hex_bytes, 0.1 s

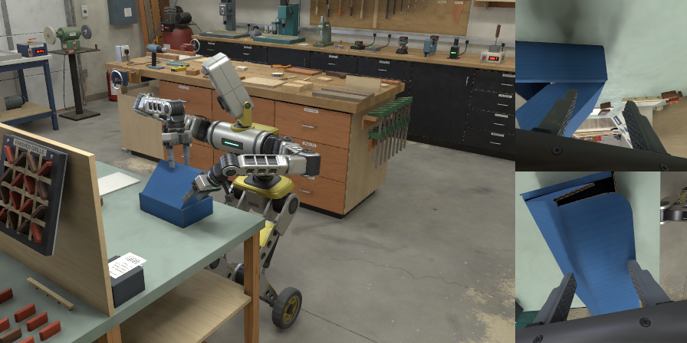R -293 667 1729, 8 97 -24, 61 14 78, 66. L -222 724 1540, -64 71 28, -60 -24 -76, 61. Base. Camera 1650, 0 37 93, 100 -1 0

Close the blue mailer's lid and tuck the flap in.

7FF8027FC80080080065B7F68578068288665F972E800800800
